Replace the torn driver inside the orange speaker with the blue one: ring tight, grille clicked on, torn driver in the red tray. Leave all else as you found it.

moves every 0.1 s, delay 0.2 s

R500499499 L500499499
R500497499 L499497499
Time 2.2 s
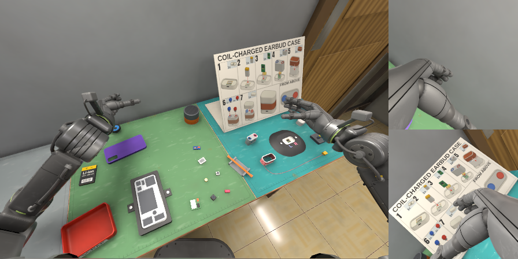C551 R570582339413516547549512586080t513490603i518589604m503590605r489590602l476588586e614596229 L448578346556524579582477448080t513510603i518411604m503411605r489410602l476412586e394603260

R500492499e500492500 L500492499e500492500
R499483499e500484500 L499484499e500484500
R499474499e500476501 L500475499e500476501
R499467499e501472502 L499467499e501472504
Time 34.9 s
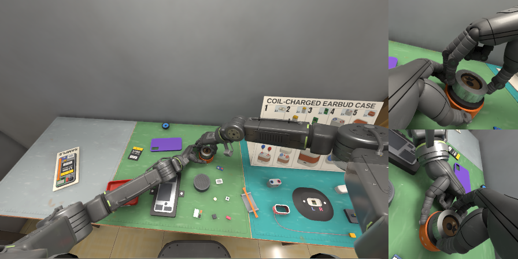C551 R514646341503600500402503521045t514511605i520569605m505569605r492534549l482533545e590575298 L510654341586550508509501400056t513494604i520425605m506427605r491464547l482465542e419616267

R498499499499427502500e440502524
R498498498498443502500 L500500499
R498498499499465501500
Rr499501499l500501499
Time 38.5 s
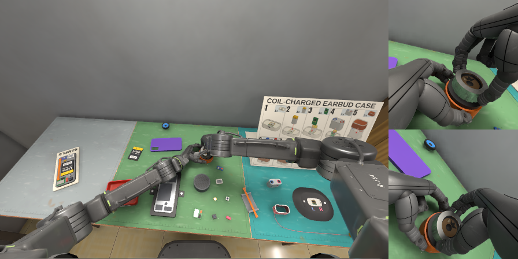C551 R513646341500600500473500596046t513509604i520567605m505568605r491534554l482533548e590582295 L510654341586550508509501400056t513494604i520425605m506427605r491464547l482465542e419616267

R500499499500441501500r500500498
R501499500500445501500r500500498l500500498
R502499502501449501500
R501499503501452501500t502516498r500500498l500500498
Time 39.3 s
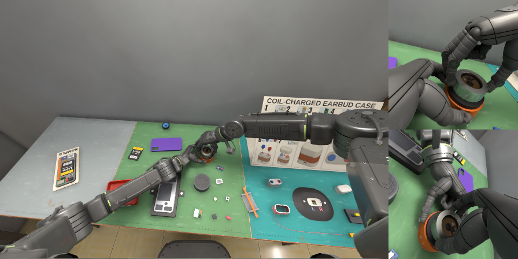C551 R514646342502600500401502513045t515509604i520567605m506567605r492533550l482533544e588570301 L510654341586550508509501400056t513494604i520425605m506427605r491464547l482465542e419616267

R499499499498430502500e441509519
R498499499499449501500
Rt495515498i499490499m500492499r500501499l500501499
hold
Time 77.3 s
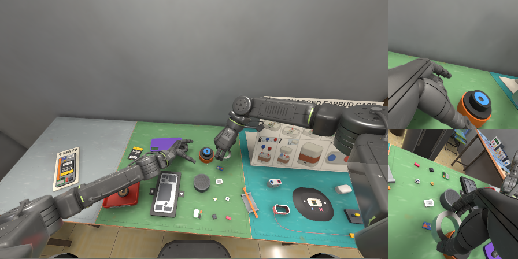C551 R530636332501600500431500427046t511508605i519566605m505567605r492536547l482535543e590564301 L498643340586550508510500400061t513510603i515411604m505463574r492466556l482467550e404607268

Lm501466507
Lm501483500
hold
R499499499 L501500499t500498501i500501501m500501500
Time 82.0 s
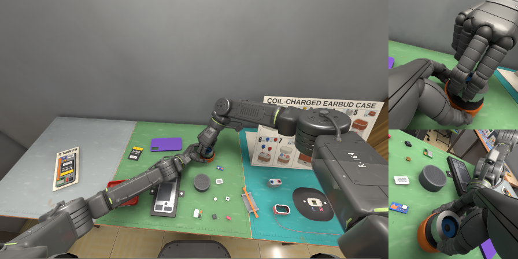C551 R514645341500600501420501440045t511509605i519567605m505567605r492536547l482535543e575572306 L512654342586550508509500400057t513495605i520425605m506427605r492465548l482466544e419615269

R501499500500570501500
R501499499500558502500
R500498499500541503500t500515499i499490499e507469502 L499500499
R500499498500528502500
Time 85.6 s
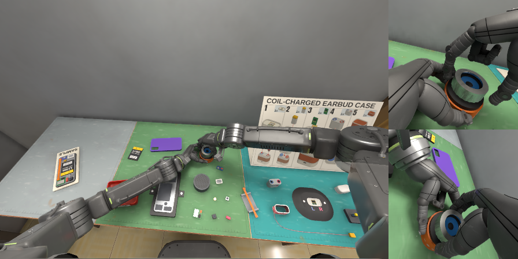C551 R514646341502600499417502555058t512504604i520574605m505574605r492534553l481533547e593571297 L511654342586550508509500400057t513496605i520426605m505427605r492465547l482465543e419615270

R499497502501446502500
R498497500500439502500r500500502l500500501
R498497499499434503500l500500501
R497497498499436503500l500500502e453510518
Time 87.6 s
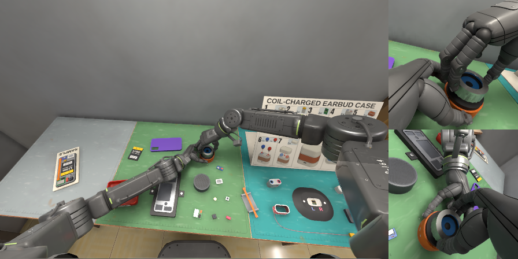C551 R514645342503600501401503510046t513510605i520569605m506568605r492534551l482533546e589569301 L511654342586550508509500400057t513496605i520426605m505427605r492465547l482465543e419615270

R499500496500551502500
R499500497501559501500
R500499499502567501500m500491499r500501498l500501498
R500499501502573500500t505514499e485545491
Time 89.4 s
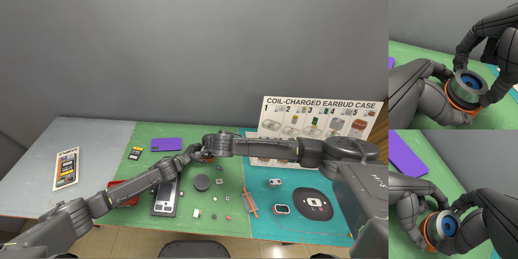C551 R514645342500600500474500597051t513507605i520571605m505571606r491535547l482535543e590582295 L511654342586550508509500400057t513496605i520426605m505427605r492465547l482465543e419615270

R500499499500440501500r500499505l500498504
R501498500500445501500r500499504l500499503
R501497502500451502500
R501497503501454501500r500500502l501500501
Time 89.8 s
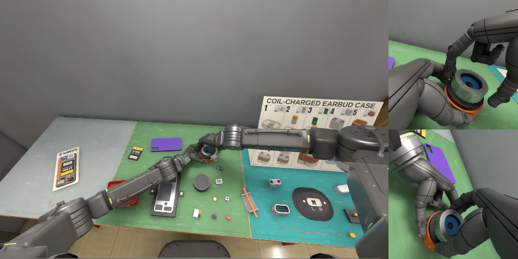C551 R514646341501600499423502564058t513504605i520575605m505575606r492534551l482533546e593571297 L511654342586550508509500400057t513496605i520426605m505427605r492465547l482465543e419615270

R501497504501455501500l501500501e491506504
R500497503501454501500r500500502
R499498500500448502500r500500502l500500501
R499498498500439502500l500500501
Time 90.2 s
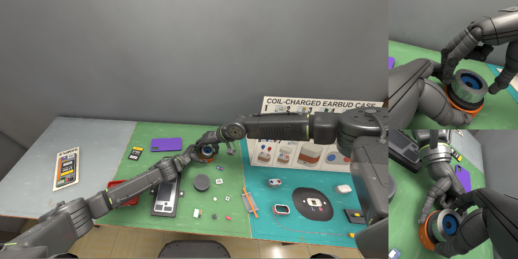C551 R515646342502600500402502520058t513504605i520575605m505575606r492534553l482533548e590568300 L511654342586550508509500400057t513496605i520426605m505427605r492465547l482465543e419615270

R498499498499436502500r500500502l500500501e457517515
R498498498499439502500l500500501
R498498498499452501500t500504500i499495500m500495500l500500502e457501516
R499498499500469501500
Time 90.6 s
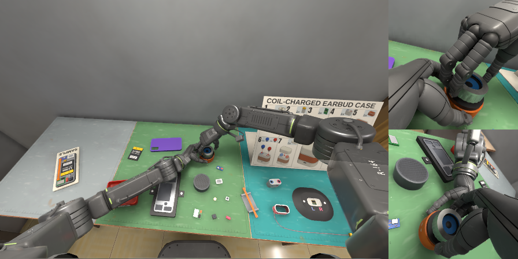C551 R515645342500600500410500456058t513504605i520575605m505575606r492534555l482533549e580575303 L511654342586550508509500400057t513496605i520426605m505427605r492465547l482465543e419615270

R500499499500484500500t500504500i500495500m500495500
Rt500504500i500495500m500495500
Ri500495500m500495500
Rt499499500i500495500m500498500
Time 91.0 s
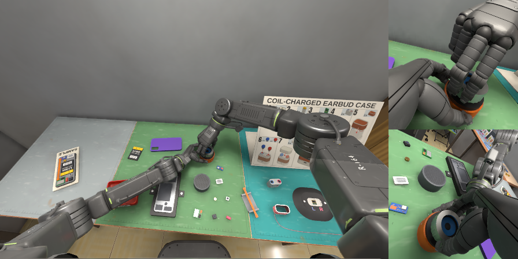C551 R514645341499600500425499434050t513507605i520570605m505570606r492534556l482533550e573574306 L511654341586550508509500400057t513496605i520426605m505427605r492465547l482465543e419615270

R501500499501503499500t500503500i500499500m500498499
R501500499501510500500t500510500i500497500m500496499r500500498l501500498
R501500500501524500500t500517498i499494499m500493498
R501500500500544500500i499493499r500500497e536495488
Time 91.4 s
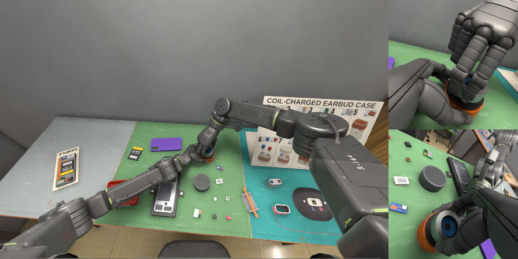C551 R514645341500600500424500435048t513508605i520568606m505568605r492534555l482533550e574574306 L511654342586550508509500400057t513496605i520426605m505427605r492465547l482465543e419615270

R500500500500559500500t501515498i499492499m500491498l501500498
R501500499500568500500i499491499r500500498
R500499499501567501500m500490498r500500498l500500498e532469492
R500499499501560502500r500500498l500500498
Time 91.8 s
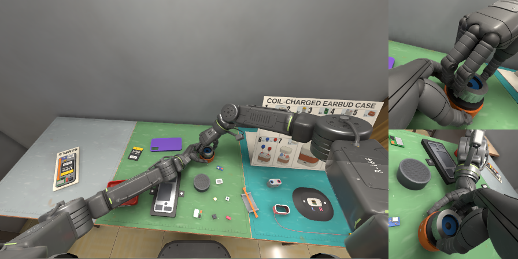C551 R514645342501600501403502474046t513510605i520568605m505569605r492533553l483533548e582573303 L511654342586550508509500400057t513496605i520426605m505427605r492465547l482465543e419615270

R500499497500551502500e511477499
R499500496499547502500r500500498l500500498
R499500496499552501500 Li497527496m501519497r499499500
R500500498501562501500
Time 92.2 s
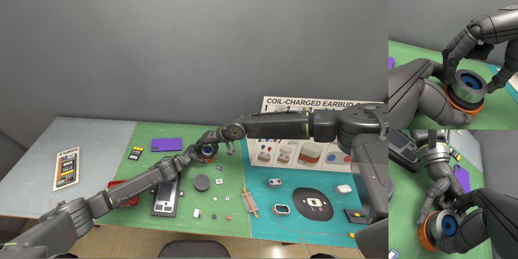C551 R515645342502600500408502538046t513510605i520568605m505569605r492533551l482533546e590564301 L512654342586550508509500400057t513496605i520426605m505427605r492465547l482465543e419615270

R500499501502571501500t504514498r500501498l500501499
R501499502503572501500
R501498501503554501500t506513498l500501499
hold
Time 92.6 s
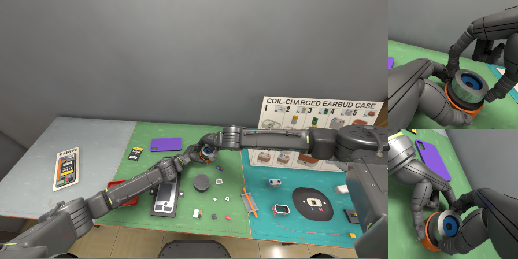C551 R514646341500600498459502591046t512510604i520568605m505569605r492534548l482534544e591578295 L511654341586550508509500400057t513496605i520426605m507427606r491464547l482465543e418615270

hold
R500499499501505499500t501515499r500501499l500501499
hold
hold
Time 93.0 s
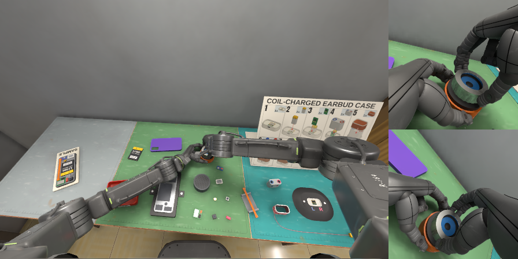C551 R515645342500600500484500599046t515509604i520568605m505568605r492534548l482534543e589583295 L511654341586550508509500400057t513496605i520426605m507427606r491464547l482465543e419615270

hold
Rt500515498m500491499r499501500
R500499499500499500500t500508500i500496500m500496500r500501500
Rt501500500i500499500m500499500r500499500
R500499499500498500500t500499500i500501500m500501500r500499500
Rt500498500i500502500m500501500
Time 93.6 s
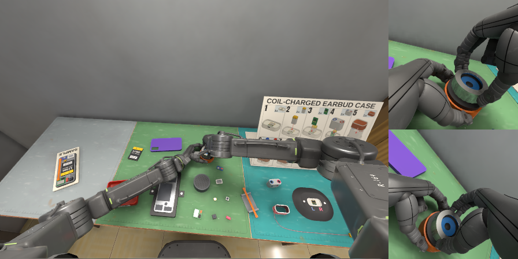C551 R514645342500600500485500599046t514509605i520568605m505568605r492536547l482535543e588583295 L511654341586550508509500400057t513496605i520426605m507427606r491464547l482465543e419615270

R500500499500493500500t500498500i500502500m500502500e503494502
R500500499500483500500t500497500i500503500m500503500
R500500499500467500500t500496500i500504500m500505500r500500502l500499503
R500500498499449500500t499497500r500499505e516469503
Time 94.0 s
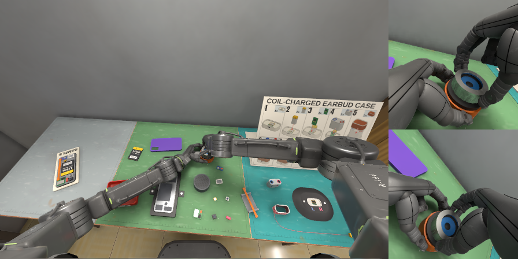C551 R514645342500600500482500598050t514507605i520570605m505570606r492535547l482535543e589583295 L511654342586550508509500400057t513496605i520426605m507427606r491464547l482465543e419615270

R500500498499442500500m500502500r500499504l501498505
R500498499500445501500l500499503
R500498500500452502500r500500502l500500502
R501497501501457502500l500500501
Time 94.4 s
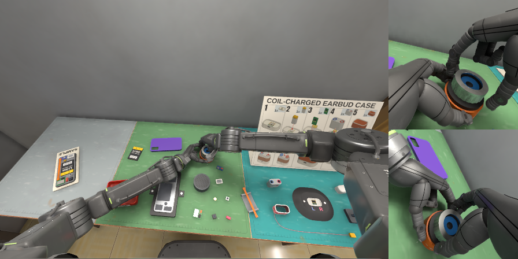C551 R514646341502600499434502575058t513504605i520574605m505575606r492534551l482533547e593572297 L511654342586550508509500400057t513496605i520426605m507427606r491464547l482465543e418615270

R501498503501459501500r500500502l500500501 Lt504454487i497526496m498519496
R501497504501459501500r500500502l500500501
R500498502501457501500l500500501
R499498499500451501500r500500502l501499502
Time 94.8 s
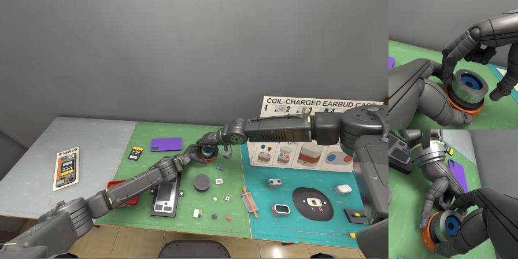C551 R515646341501600500407501536058t513503605i520574605m505575606r492534553l482533548e590564301 L511654342586550508509500400057t513496605i520426605m506427606r491464547l482465543e419615270

R498499498500442501500
R498498498499437502500e459521513
R498498498499439502500
R498498498499450502500t500503500i500495500m500495500
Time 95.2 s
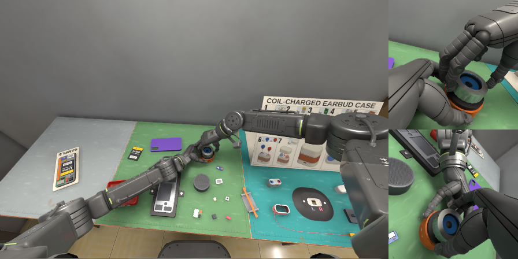C551 R515646342502600501402502482058t513503605i520574605m505575606r492533555l482532550e584573302 L511654342586550508509500400057t513496605i519426605m505427606r491464547l482465543e418615270

R499498499500467501500
R500499499500482500500t500503500i500495500m500495500
Rt499503500i500495500m500495500
Rt499503500i500495500m500494500
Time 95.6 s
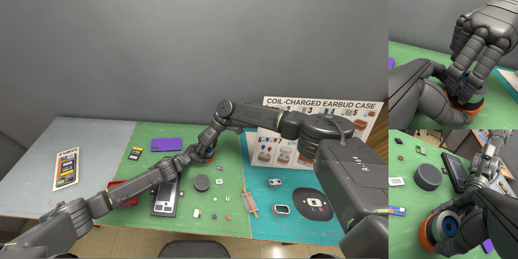C551 R514645341499600500423499436052t513506605i520570605m505571606r492533555l482532550e573575305 L511654342586550508509500400057t513496605i519426605m505427606r491464547l482465543e419615269

Rt500503500i500495500
R500500499501503499500t500502500i499499500m500498499
R501500499500510500500t500508500i499497500m500496499r500501499l500501499
R501500499500523500500t501514499i499494499m500493498r500500497l500500498e520497495
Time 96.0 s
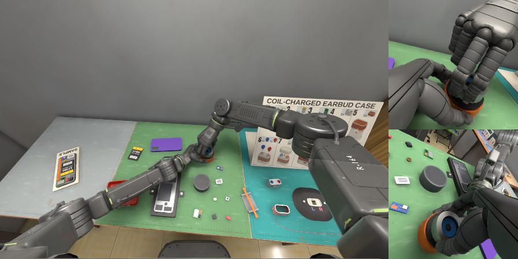C551 R514645341499600500426499433048t513507605i520567605m505568606r492533555l482532550e573575306 L511654342586550508509500400057t514496605i519426605m505427606r491464547l482465543e419615269

R501500499500542500500t501515498i499493499l501500498
R501500500501558499500t501515498i499491499m500491498l501500498
R501500500501567499500m500490498r500500498l501500498e543480486 Lt502454487i499526496
R501499500501567501500r500500498l500500498
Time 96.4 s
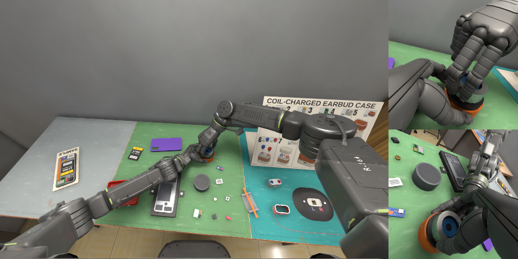C551 R515645341501600500410501456046t513509605i520567605m505568605r492534553l483533548e582573303 L511654342586550508509500400057t514496605i519426605m505427606r491464547l482465543e419615269

R501499499501559502500i499490499r500500498l500500498
R501499497500550503500e508472502
R500500496500544502500t500513499r500500498l500500498e511494495
R499500496499548501500
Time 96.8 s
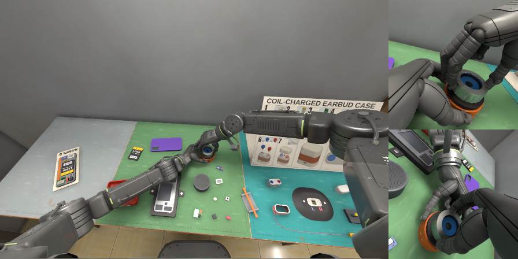C551 R515646342502600501403502525045t514510605i520567605m506568605r492533551l482533546e590563301 L511654342586550508509500400057t513496605i520426605m506427606r491464547l482465543e419615270

R500500497500558501500
R501499500502568500500t503513499m499489498r500501498l500501499
R501499501503573500500e487549490
R501499501503560500500t506513499l500501499
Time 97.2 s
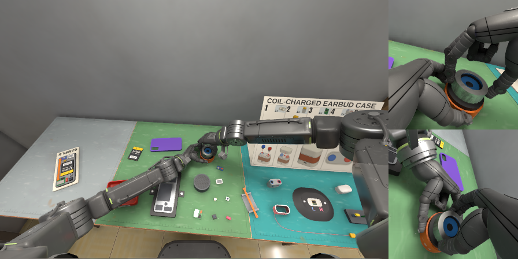C551 R514646341501600498429502571045t510510604i520567605m506569605r492533549l482533544e593573297 L511654341586550508509500400057t513496605i520426605m506427606r491464547l482465543e419615269

R501499500502538501500
hold
Rt500514498r499501499l500501499
hold
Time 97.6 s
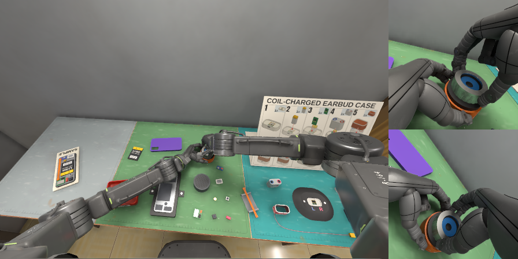C551 R515645342500600500481500598045t515509605i520567605m505568605r492534548l482534543e589582296 L512654341586550508509500400057t513496605i520426605m506427606r491464547l482465543e419615270

hold
Rt499509499i499494499m500494499
R500499499500499499500t500502500i500499500m500498500
Rt500499500i500501500m500501500
R500499499500497500500t500498500i500501500m500501500
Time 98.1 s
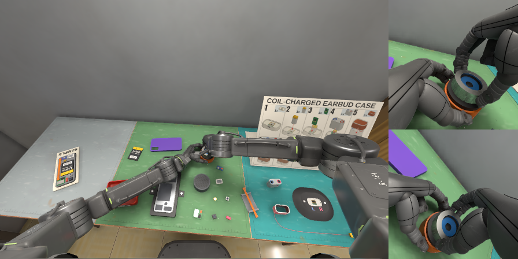C551 R514645342500600500484500599046t514509605i520568605m505568606r491535547l482535543e589582296 L511654341586550508509500400057t513496605i520426605m506427606r491464547l482465543e419615270

R501499499500488500500t500498500i500502500m500502500
R501500499500476500500t500497500i500502500m500502500
R501500498500458500500t500496500i500506500m500505500r500500501l500500501e516476500
R501501498500445500500t499497500r500499503l500499503
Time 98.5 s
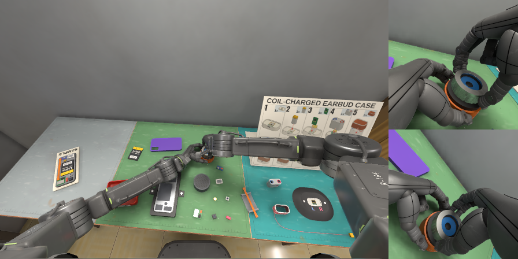C551 R515645342500600500474500596051t514507605i520571605m505571606r491535547l482535543e590580295 L511654342586550508509500400057t513496605i520426605m506427606r491464547l482465543e419615270

R500499499500443501500i500503500r500499506l501497504
R501498500500449501500l501498505
R500497501500456501500t499500500l500500502
R501497502501460501500r500500502l500500501
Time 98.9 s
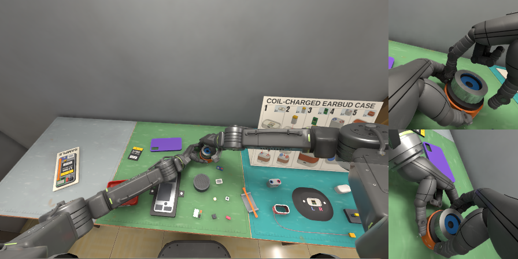C551 R515646341501600499425501566058t514504605i520575605m505575606r491534552l482532547e593570298 L511654342586550508509500400057t513496605i520426605m506427606r491464547l482465543e419615270

R501497504501461501500r500500502l500500501
R500498503501460501500
R499498501500458501500r500500502l501500501
R498499498500450501500l501500501
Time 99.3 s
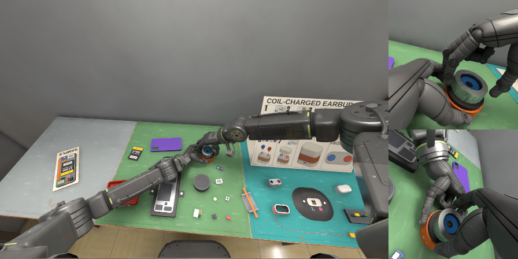C551 R515646342502600500404502528058t513504605i520575605m505575606r491534554l482533548e590564301 L511654342586550508509500400057t513496605i520426605m506427606r491464547l482465543e419615270

R498498498500440502500l500500501e470526508
R498499498500437502500l500500501
R498498498499441502500t500501500i500499500m500499500
R499498498499456501500t500505500i500495500m500495500
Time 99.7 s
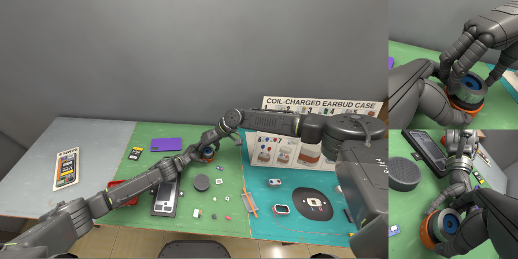C551 R515646342501600500402501478058t513504605i520575605m505575606r491534555l482533549e586571301 L511654342586550508509500400057t513496605i520426605m506427606r491464547l482465543e419615270

R499499499500473500500
R500499499500486500500i500495500m500495500
Rt500504500i500495500m500495500
Ri500495500m500495500
